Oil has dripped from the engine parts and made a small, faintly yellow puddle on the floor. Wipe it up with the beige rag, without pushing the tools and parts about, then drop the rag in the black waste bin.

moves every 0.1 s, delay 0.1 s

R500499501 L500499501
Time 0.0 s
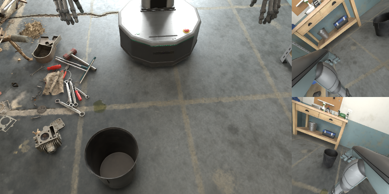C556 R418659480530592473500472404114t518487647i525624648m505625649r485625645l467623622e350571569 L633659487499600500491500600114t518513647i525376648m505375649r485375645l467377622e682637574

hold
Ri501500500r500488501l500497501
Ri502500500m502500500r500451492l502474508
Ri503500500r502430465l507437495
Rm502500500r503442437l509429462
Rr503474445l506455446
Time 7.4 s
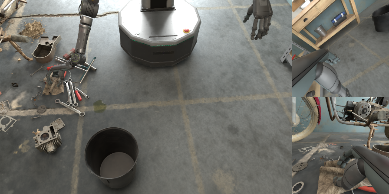C556 R343794483467578448406477526038t518527648i528585649m508582649r488548579l475547571e410704562 L633683487499600500491500600114t518513647i525376648m505375649r485375645l467377622e682661574

R500501500t500505500i500496500m500495500
R500501500t499505500i500496501m500495500
R500501500t499505500i500496501m500495500
R500501500t500505500i500495500m500495500
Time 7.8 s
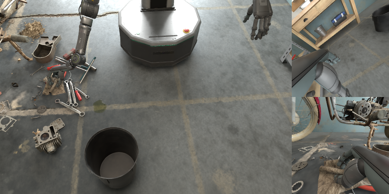C556 R343794482466579448406477526025t518534648i528579650m508575649r488548579l475547571e411704561 L633683487499600500491500600114t518513647i525376648m505375649r485375645l467377622e682661574

R500501500t500506500i500493500m500495500
R500501500t500506500i500493500m500495500
R500501500t500506500i500494500m500495500
R500502500t500506500i500493500m500494500
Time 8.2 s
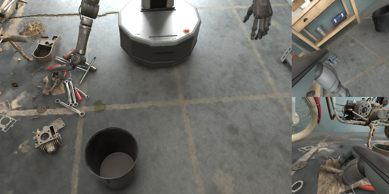C556 R343795482466579448406477526013t518540648i528572650m508569649r488548579l475547571e411704561 L633683487499600500491500600114t518513647i525376648m505375649r485375645l467377622e682661574

Rt500506500i500493500m500494500
R500502500t500506499i500493499m500494499
Rt500506499i500492499m500494499
Rt500506499i500493499m500493499
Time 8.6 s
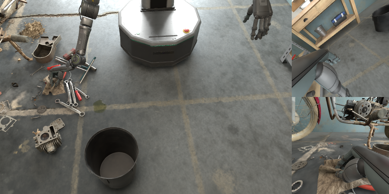C556 R343795482466579448406477526000t518547648i528563650m508563650r488548579l475547571e411704560 L633683487499600500491500600114t518513647i525376648m505375649r485375645l467377622e682661574

R501500500t500504500
R501493499500499499500t501517495i497491497m499491496r500500498l500500498
R500482499500497498500t503532487i495484494m497484491r500500496l500500497
R499466500500495498500t504539482i494482492m497481489l501500497
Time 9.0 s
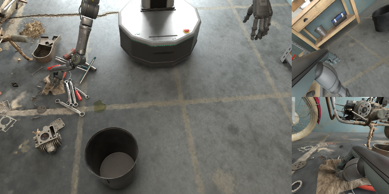C556 R343795483466579448406477526000t518546649i529560650m508562651r488548579l475547571e411704561 L633683487499600500491500600114t518513647i525376648m505375649r485375645l467377622e682661574

R498454501500493498500t504536484m498482490r500500496l501501497
R499443500500491498500t505538482i493483492m500482489r500500497l501501497 L500499501
R499437499499490497500t505541479i491482492m498480488r500500497l500501497
R505433494499489497500i492481491r500500497l500500497
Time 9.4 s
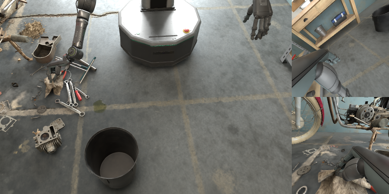C556 R343781482472580447404479519000t518548649i530559649m508560650r488548574l475547566e404700574 L633683487499600500491500600114t518513647i525376648m505375649r485375645l467377622e682661574

R511435488499488496500i495478490r500501497l500500497
R522443478500487496500i493480491r500501497l500501497
R531453470500486496500i492482491r500501497
R540467461500486496500l500501498
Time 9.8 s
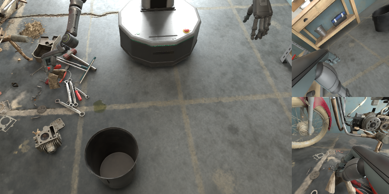C556 R347760479483581443402483506000t518548649i530558649m507560650r489548570l475548563e392690586 L633683487499600500491500600114t518513647i525376648m505375649r485375645l467377622e682661574

R544479456499487496500r499501498l500501499
R547490453499488496500r499502499l500501499
R548498453499488496500
R548505453500488497500t504534484i492484493m499482490r500502499
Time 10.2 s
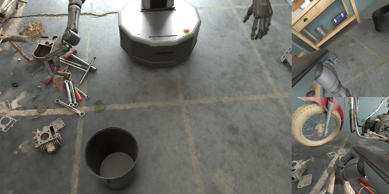C556 R362751464495581442401488491000t518549648i531559649m507560650r488549567l474549561e392691581 L633683487499600500491500600114t518513647i525376648m505375649r485375645l467377622e682661574

R547511454500488497500t503527489i494488495m499486492r500501498l500501499
R546517455500489497500t502520493i497490496m500489495r500501498
R544522457500490497500t504524491i498486495m501488494
R539524463500492497500t503528488i495485494m501486492r500501500l501499500
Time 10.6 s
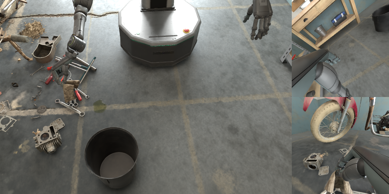C556 R379754448506581442403491478000t517549649i529560650m505560650r488551566l474551560e401699570 L633683487499600500491500600114t518513647i525376648m505375649r485375645l467377622e682661574

R531522471500493497500t503532486i494484493m498483490
R519515482t503536483i494481492m496481489
R509507492t503539481i493479491m495479488l500500501
Rt504541479i495477489m496479487
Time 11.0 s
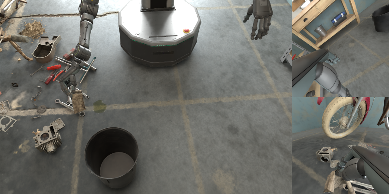C556 R391762437514581443405495469000t519549649i527561650m509561650r488552566l474550560e411703560 L633683487499600500491500600114t518513647i525376648m505375649r485375645l467377622e682661574

Rt504536483i497479491m498482489
Rt502528488i496484493m499486492r499501499l500501499
Rt500521492i496487495m499489494
Rr500500499
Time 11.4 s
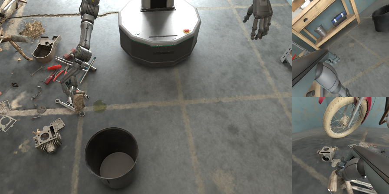C556 R391763437514581443405495469000t520549649i530561650m507560650r488552566l473550560e411704560 L633683487499600500491500600114t518513647i525376648m505375649r485375645l467377622e682661574

Rr500499500l501499500
Rl501499501
R499498500
hold
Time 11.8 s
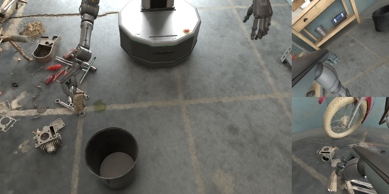C556 R391763437514581443405495469000t519549649i529561650m508560650r488551566l474550560e411704560 L633683487499600500491500600114t518513647i525376648m505375649r485375645l467377622e682661574

hold
hold
hold
hold
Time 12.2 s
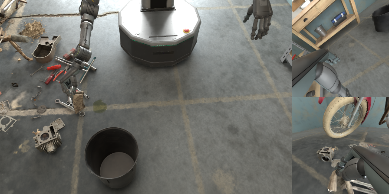C556 R391762437514581443405495469000t519549649i529561650m508560650r488551566l474550560e411704560 L633683487499600500491500600114t518513647i525376648m505375649r485375645l467377622e682661574

hold
hold
hold
hold
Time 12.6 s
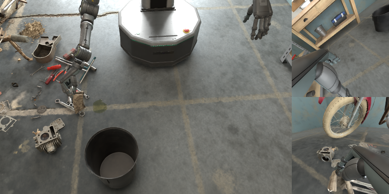C556 R391762437514581443405495469000t519549649i529561650m508560650r488551566l474550560e411704560 L633683487499600500491500600114t518513647i525376648m505375649r485375645l467377622e682661574

hold
hold
R511514501
R522530502499499500500
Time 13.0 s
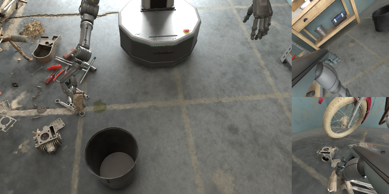C556 R391762437514581443405495469000t519549649i529561650m508560650r488551566l474550560e411704560 L633683487499600500491500600114t518513647i525376648m505375649r485375645l467377622e682661574

R533546503t501523491i496486495
R536551504
R538553504t501527489i495485494m498487493
R538553504t502531486i494484493m498485491
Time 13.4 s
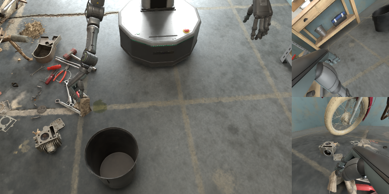C556 R400775437515580443405494468000t520548649i529560650m508559650r488551566l474550560e421708558 L633683487499600500491500600114t518513647i525376648m505375649r485375645l467377622e682661574

R534547503t503535484i494482492m500484490
R528538503t504538482i495480491m501484490
R517523502t504542479i494478490m499482488
hold
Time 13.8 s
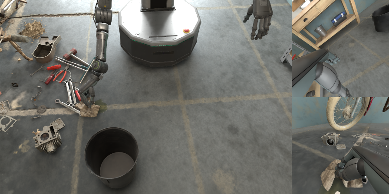C556 R412792438515580442405494468000t519548649i529560650m506558649r488551566l474550560e433711552 L633683487499600500491500600114t518513647i525376648m505375649r485375645l467377622e682661574

Rt503535484i494481492m499484491
Rt501527489i495485494m499488493r500501499l500501499
Rt500521492i495488496m500491495
hold
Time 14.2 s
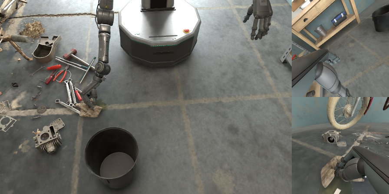C556 R414795439515580442405494468000t519549649i531560649m504557649r488552566l473550560e435711551 L633683487499600500491500600114t518513647i525376648m505375649r485375645l467377622e682661574

R502501489l501499501
R506501474r500500501
R509501466t499521492
R510502470
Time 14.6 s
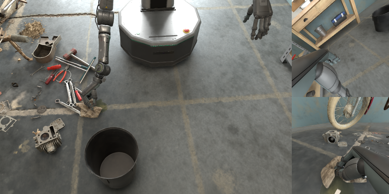C556 R415795434515580442405494468000t521549649i531561650m508559650r488552566l474550560e437710543 L633683487499600500491500600114t518513647i525376648m505375649r485375645l467377622e682661574

R508503487
R506503503t500523491i494486495m498489494
R505503522t500527489i494484494m498487493
R504503538t501531487i493482493m498485492
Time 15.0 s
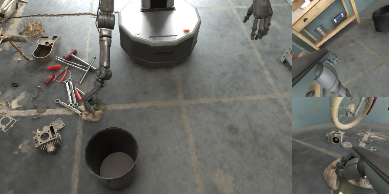C556 R417795428514580442405494468000t520550649i531561650m507559650r488552566l474550560e438709539 L633683487499600500491500600114t518513647i525376648m505375649r485375645l467377622e682661574

R502503549501500500500t502535484i493481492m499484491
R501503551t503538481i492480491m499483489
R502503543t503540479i492477490m497481488
R504503530i494476489
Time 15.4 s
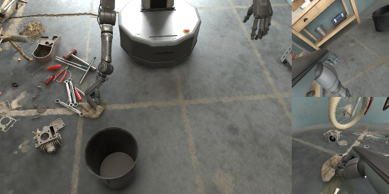C556 R418795441514581443405494468000t520550649i528562650m508558650r488552566l474550560e438712554 L633683487499600500491500600114t518513647i525376648m505375649r485375645l467377622e682661574

R505503511
R507503492
R509503473
R513503456
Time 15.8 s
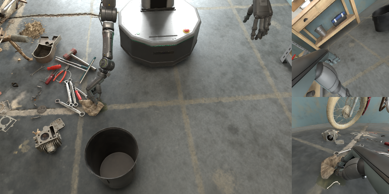C556 R420795446514581443405494468000t520550649i530562650m507558649r488552566l474550560e440712558 L633683487499600500491500600114t518513647i525376648m505375649r485375645l467377622e682661574

R513502449
R513501450
R512501463
R510501478
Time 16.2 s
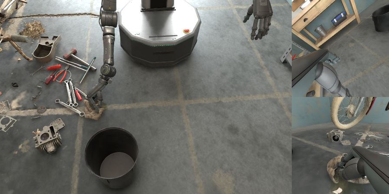C556 R423795432514581443406494468000t520550649i530562650m507558649r488552566l474550560e442711544 L633683487499600500491500600114t518513647i525376648m505375649r485375645l467377622e682661574

R508501500
R506501519
R505501537
R503502551
